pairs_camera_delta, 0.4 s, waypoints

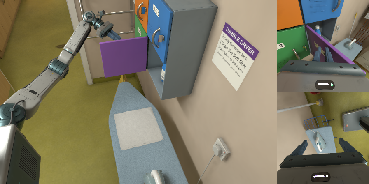R -8 555 530, 19 46 87, -98 18 12, 110. L -123 -323 1186, 81 58 2, -45 66 -61, 14. Camera 2043, 1 -68 -74

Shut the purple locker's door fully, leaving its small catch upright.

R: position x=+0 y=+0 z=+0 rotation rx=+0.1 ry=+0.0 rz=+0.0 | L: position x=+27 y=+58 z=-47 rotation rx=-0.8 ry=-0.9 rz=-3.1
